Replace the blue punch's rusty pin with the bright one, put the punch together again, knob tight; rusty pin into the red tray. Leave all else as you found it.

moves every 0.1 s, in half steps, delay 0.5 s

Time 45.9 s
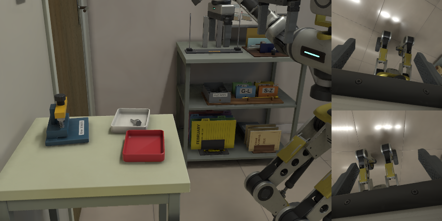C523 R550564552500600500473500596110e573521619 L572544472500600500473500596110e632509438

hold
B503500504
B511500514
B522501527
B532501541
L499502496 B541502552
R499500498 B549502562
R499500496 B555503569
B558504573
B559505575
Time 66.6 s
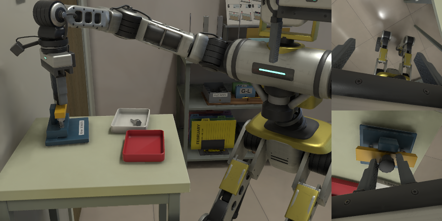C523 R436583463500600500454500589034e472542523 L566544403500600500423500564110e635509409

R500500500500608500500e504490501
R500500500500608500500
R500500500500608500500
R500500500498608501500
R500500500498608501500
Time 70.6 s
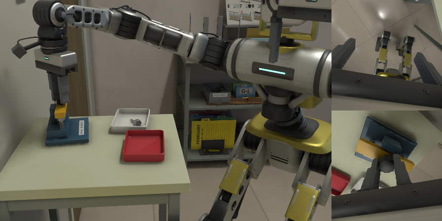C523 R436583463500600500422500562025e472542523 L566544403500600500423500564110e635509409

R500500500500500500510
R500500500500500500509
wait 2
R500500500500504500500
R500498500500538500500
R500496500500578500500
R501496502500602500500
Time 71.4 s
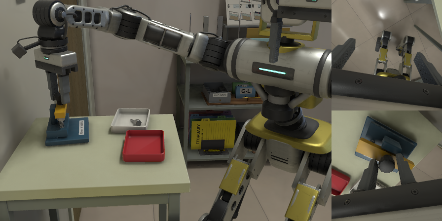C523 R435583463500600500422500562034e472542523 L566544403500600500423500564110e635509409

R501498502500608500500
R500500500500608500500e504490501
R499502498500608500500
R500500500500608500500
R500500500500608500500
R500500500500608500500
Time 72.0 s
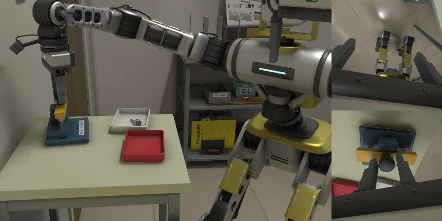C523 R435582463500600500459500591034e472542523 L566544403500600500423500564110e635509409

R500502500500608500500e504490501
R500502500500608500500
R502500499500606500500
R500500500500606500500
R500500500500608500500
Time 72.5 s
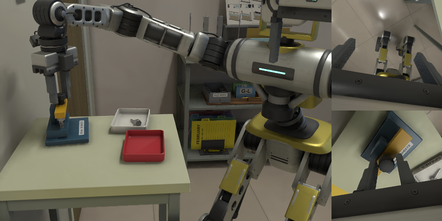C523 R436583463500600500555500583034e473540523 L566544403500600500423500564110e635509409

R500500500500608500500
R500500500501606502500e504488501
R500502500501572502500
R500500500500530500500
hold
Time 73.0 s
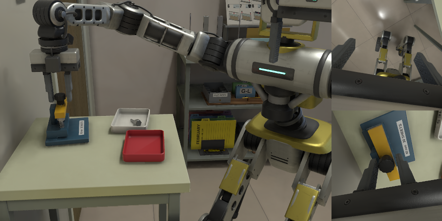C523 R436583463500600500600500499034e474539523 L566544403500600500423500564110e635509409

R500500500500500500485
hold
hold
hold
R500500500500496500493
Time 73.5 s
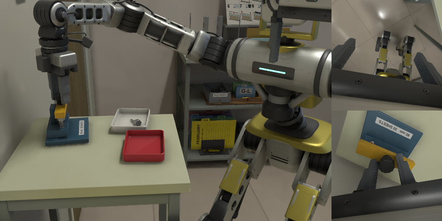C523 R436583463500600500574500433034e474537523 L566544403500600500423500564110e635508409

R500500500500464500504
R500500500500422500500
R500500500500398500500
R500500500500392500500
R500500500500392500500e500502500
R500500500500392500500
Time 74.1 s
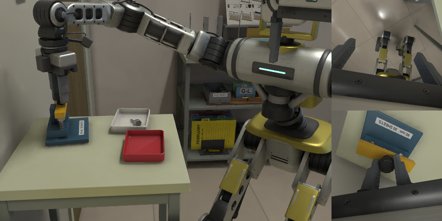C523 R436583463500600500575500433025e474537523 L566544403500600500423500564110e635508409

R502500499500392500500
R502500499500392500500
R502500499500392500500
R502500499500392500500
R502500499500392500500e500500500
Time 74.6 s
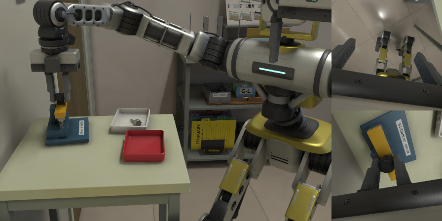C523 R435583463500600500599500514025e474539523 L566544403500600500423500564110e635509409

R502500499500392500500
R502498499500392500500
R502498501500392500500
R502496501500392500500
R502494501502394499500
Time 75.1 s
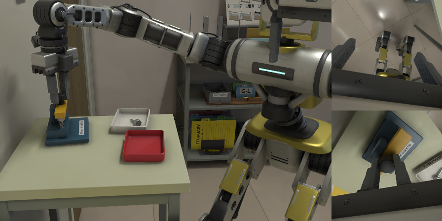C523 R435583463500600500542500591025e473541523 L566544403500600500423500564110e635509409

R502494501500428500500
R502494501500470500500
hold
hold
R500498500500500500500
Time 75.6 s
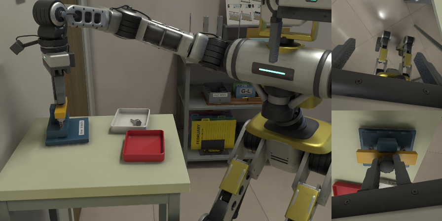C523 R435583463500600500446500584025e472542523 L566544403500600500423500564110e635509409

hold
hold
hold
R500500500
hold
hold
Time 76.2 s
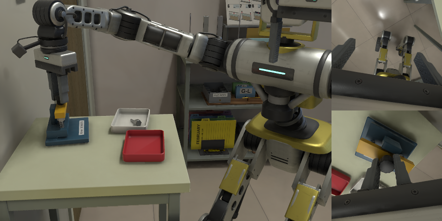C523 R435583462500600500421500562025e472543523 L566544403500600500423500564110e635509409

hold
hold
R500500500500500500510
R500500500500500500509
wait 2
R500498500500522500500
R501496502500564500500
R501496502500594500500
R501498502500606500500
R500500500500608500500
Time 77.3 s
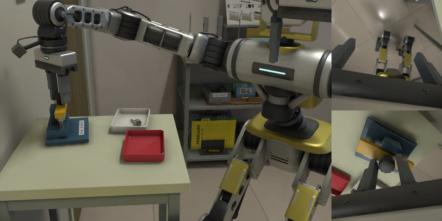C523 R435583462500600500422500562034e472543523 L566544403500600500423500564110e635509409

R500502500500608500500e504488501
R500502500500608500500
R502500499500608500500
R502500499500608500500
R500500500500608500500
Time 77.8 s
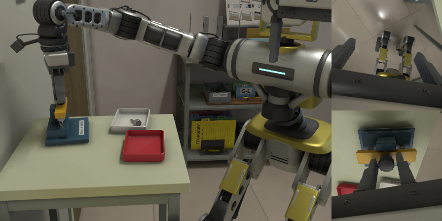C523 R435582463500600500471500596034e472543523 L566544403500600500423500564110e635509409

R500502500498608501500
R499502498498606501500
R500500500500606500500e504490499
R500500500500608500500
R500500500500608500500
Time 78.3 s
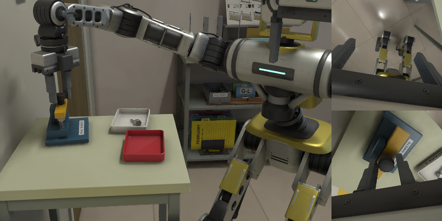C523 R436582463500600500565500576034e473541523 L566544403500600500423500564110e635509409

R500502500500608500500
R500500500500588500500
R500500500500546500500
hold
hold
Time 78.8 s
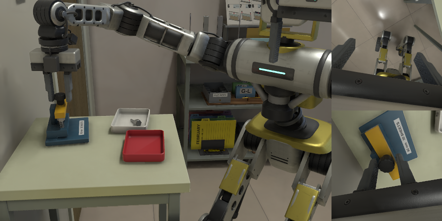C523 R436583463500600500599500487034e473539523 L566544403500600500423500564110e635509409

R500500500500500500485
hold
hold
hold
R500500500500480500493e502496499
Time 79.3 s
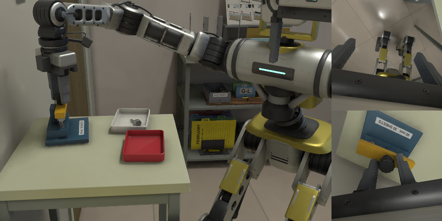C523 R436583463500600500574500433034e474539523 L566544403500600500423500564110e635509409

R500500500500438500504
R500500500500404500500
R500500500500394500500
R500500500500392500500
R500500500500392500500e498502501
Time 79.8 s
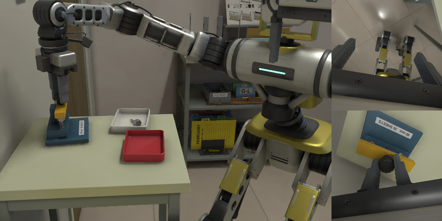C523 R436583463500600500575500434025e474539523 L566544403500600500423500564110e635509409

R500500500500392500500
R500500500500392500500
R500500500500392500500
R500500500500392500500
R500500500500392500500
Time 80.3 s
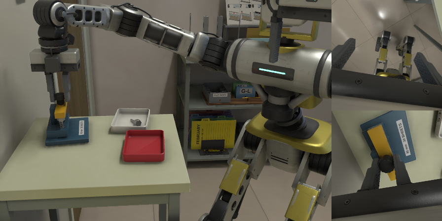C523 R436583463500600500599500517025e473540523 L566544403500600500423500564110e635509409

R500500500502392499500e501500498
R500500500502394499500
R500498500500394500500
R500496500500392500500
R500496500500392500500
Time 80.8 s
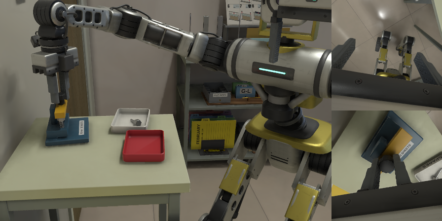C523 R436583463500600500539500592025e472542523 L566544403500600500423500564110e635509409

R500496500500412500500
R500498500500454500500
hold
hold
R501478498500506500500
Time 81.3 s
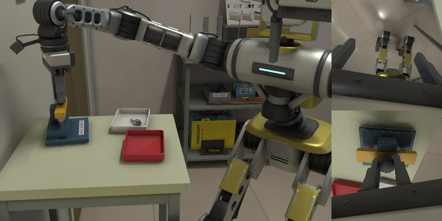C523 R436582463500600500444500583025e472543523 L566544403500600500423500564110e635509409

R507460490500518500500
R525470457500538500500e512474463
R543494423500554500500
R552508404501562502500
R555518401500564500500
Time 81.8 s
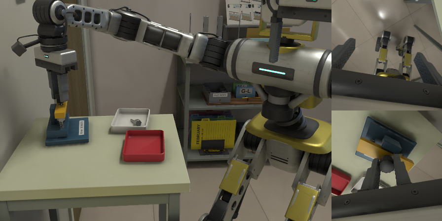C523 R435582463500600500422500563025e472544523 L566544403500600500423500564110e635509409

R550542413500570500500
R538566431498574501500
R522584460498568501500
R508588485498558499500
R499574498498542499500
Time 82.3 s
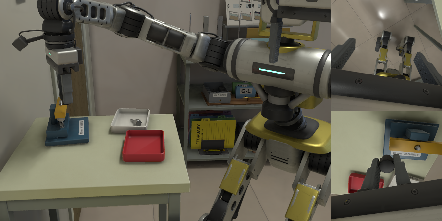C523 R445578446499600500455499590025e475539511 L566544403500600500423500564110e635509409

R499552502500526500500e495512505
R501536502500514500500
R500528500500508500500
R500518500
hold
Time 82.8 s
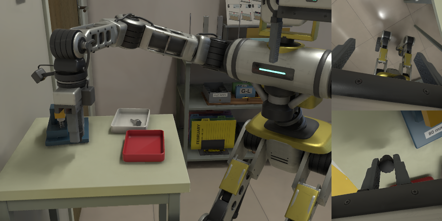C523 R452597433500600500513500599025e476545501 L566544403500600500423500564110e635509409

hold
R500500500500500500513
hold
hold
hold
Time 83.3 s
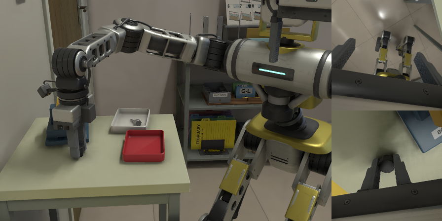C523 R452605434500600500523500597025e475548502 L566544403500600500423500564110e635509409

R500486500500502500500
R500462500500506500500
R497432505500520500500
R490412517500544500500
R479414543500560500500
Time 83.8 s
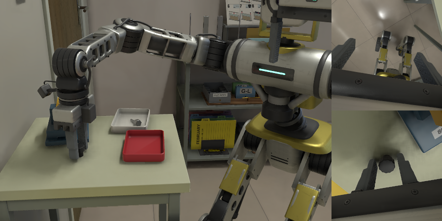C523 R452605434500600500523500597038e475548502 L566544403500600500423500564110e635509409

R465436574500566500500
R454456594500568500500
R450466602500566500500
R452470601500564500500e494488574
R453474599500564500500
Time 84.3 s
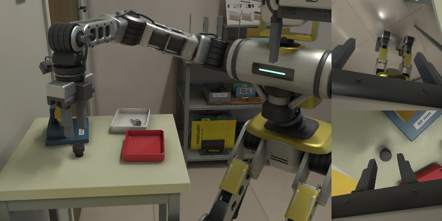C523 R451589436500600500545500589038e476543503 L566544403500600500423500564110e635509409

R462488579500556500500
R478514546502544499500
R491524519502528499500
hold
hold
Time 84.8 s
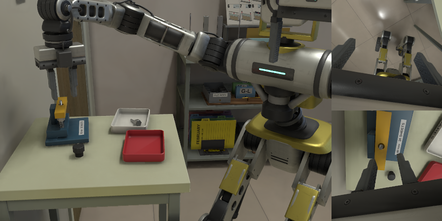C523 R438578462500600500588501547038e474538521 L566544403500600500423500564110e635509409

hold
R499518498
R499534498
R498540501
R500532500
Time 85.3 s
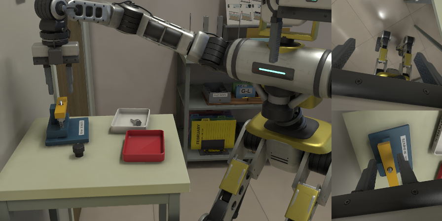C523 R434580471500600500598500520038e473539530 L566544403500600500423500564110e635509409

R500518500
R500506500
hold
R500500500500500500480
hold
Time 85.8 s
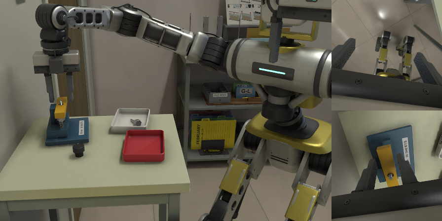C523 R434587470500600500598500520038e473542530 L566544403500600500423500564110e635509409

hold
hold
hold
hold
R500478500
R502456499
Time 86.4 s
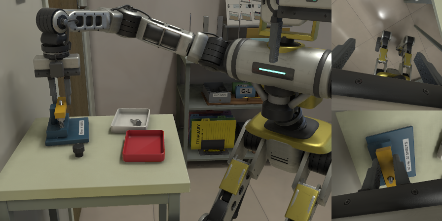C523 R434588470500600500598500520023e472542531 L566544403500600500423500564110e635509409

R507440496
R514444492
R540484474e507484496
R569532457e504496505
R584558451
R584564451
R582566452
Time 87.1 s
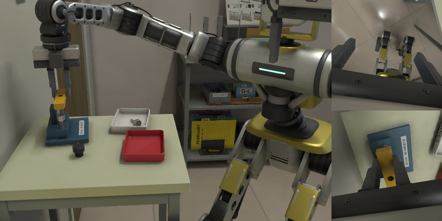C523 R434581470500600500598500520023e473540529 L566544403500600500423500564110e635509409

R576566453
R557562467
R534558480
R514548492
R503534497
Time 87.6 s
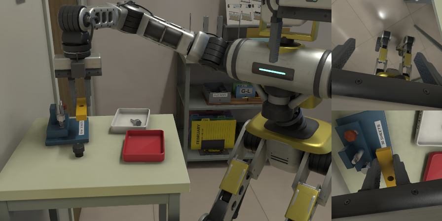C523 R451587460499600501598501520023e474539528 L566544403500600500423500564110e635509409

R498516501e500500500
hold
hold
R500500500500500500513
hold
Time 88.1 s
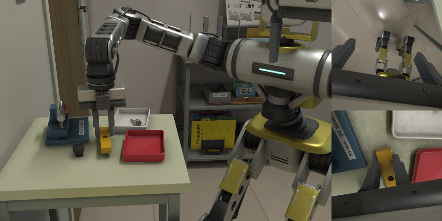C523 R465604452500600501598500520023e472543524 L566544403500600500423500564110e635509409

hold
hold
R500496500500498500492
R500476500499494502500
R494454502498484509500
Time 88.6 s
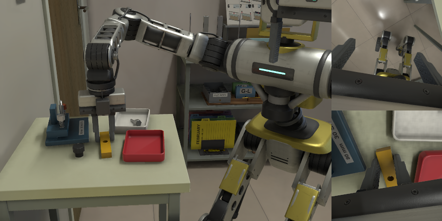C523 R464606452500600500598500520036e472543524 L566544403500600500423500564110e635509409

R475446515498460523500
R454446530500438535500
R440448538506428542500
R433448542511428545500e508494556
R432448544518428547500e510496557
R432450544522430548500e510502557
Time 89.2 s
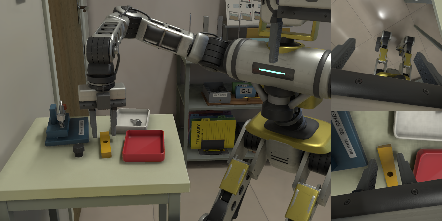C523 R464601452497600499597503526028e473541525 L566544403500600500423500564110e635509409

R435454543528432548500
R441462540533436549500
R452488530537442550500e501532541
R466512518537448548500e497544532
R481526507531462537500e495538520
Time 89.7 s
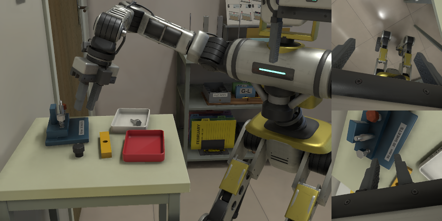C523 R448587462462592492555529578028e474540539 L566544403500600500423500564110e635509409

R492528502522476525500e495532510
R498518501512488513500e497518503
R500506500
hold
hold
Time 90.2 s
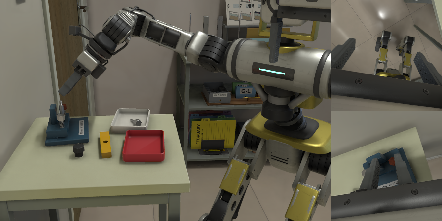C523 R434581471431571486492512599028e475547551 L566544403500600500423500564110e635509409

R498516501
R498532501
R500538500
R502532499
R500518500
